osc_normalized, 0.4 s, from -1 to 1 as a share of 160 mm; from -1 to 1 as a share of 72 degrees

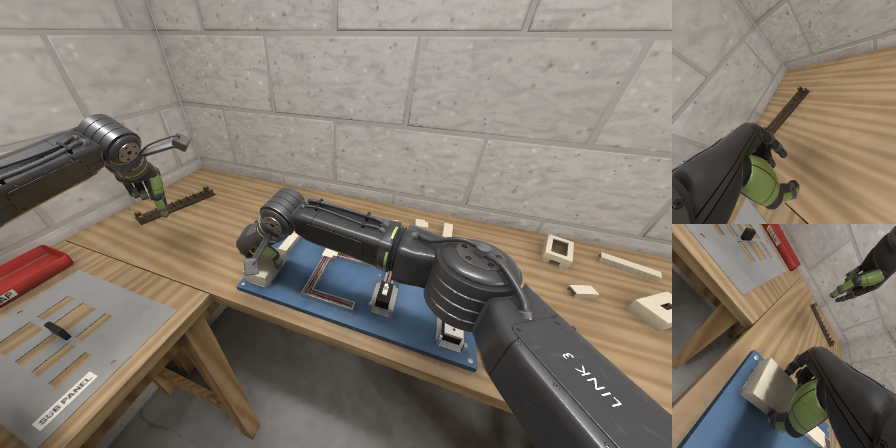R 515 252 53, 27 -7 -96, 20 98 -2, 34, tips 14 13 124, 15 80 125, 6 45 63, -10 43 56, -22 42 51. L 563 514 152, 0 0 -100, -76 -65 0, 22, tips 15 -21 124, 15 -73 125, 6 -43 74, -10 -40 66, -21 -39 59. Base. Camera 109 18 492, 79 12 -60, 16 -99 0

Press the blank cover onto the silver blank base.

[-0.005, -0.001, -0.014, 0.009, -0.004, -0.009, 0.60, 0.010, 0.050, -0.021, 0.008, -0.056, -0.024, 0.000, 0.000, 0.000, 0.000, 0.000, 0.000, 0.000, 0.000, 0.000, 0.000, 0.000, 0.000, 0.000, 0.000, 0.000, 0.55, 0.000, 0.000, 0.000, 0.000, 0.000, 0.000, 0.000, 0.000, 0.000, 0.000, 0.000, 0.000, 0.000, 0.000, 0.000, 0.000, 0.000, 0.000]
